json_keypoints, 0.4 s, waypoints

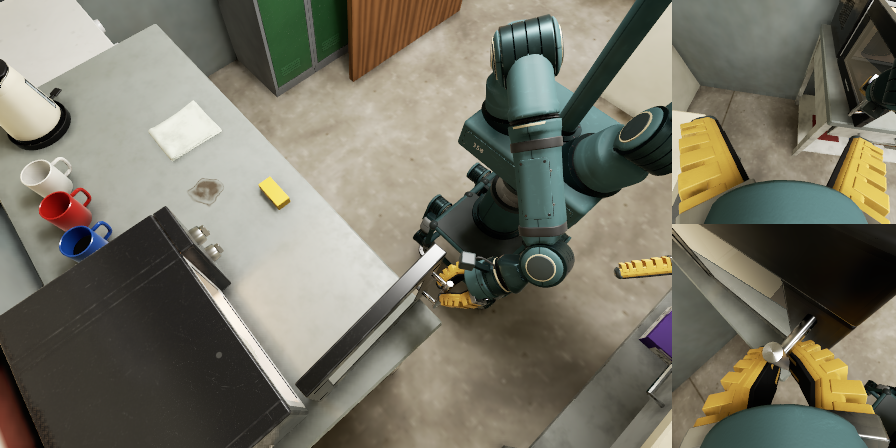R 593 114 176, 55 -42 -72, -61 -79 0, 7. L 407 349 295, 82 0 -57, 0 -100 0, 87. Camera 869 169 950, -24 -36 -90, -77 64 -5
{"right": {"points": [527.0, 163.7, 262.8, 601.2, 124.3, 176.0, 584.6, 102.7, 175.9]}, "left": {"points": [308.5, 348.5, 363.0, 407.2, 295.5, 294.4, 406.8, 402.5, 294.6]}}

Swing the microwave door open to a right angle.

{"right": {"points": [536.1, 192.3, 262.1, 607.6, 148.2, 175.9, 594.0, 131.3, 175.9]}, "left": {"points": [310.0, 348.3, 362.6, 408.6, 295.3, 293.9, 408.3, 402.3, 294.1]}}
